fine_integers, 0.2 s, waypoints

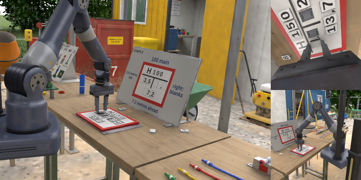R 398 278 41, 0 0 -100, -96 -30 0, 35. Base. Camera 70 -1060 486, 34 91 -24, 94 -34 6
39849,27754,4053,25282,-18631,-8,3466,0,0,0

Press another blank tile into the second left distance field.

39758,27747,3381,25349,-18509,-6,117,2,1,0
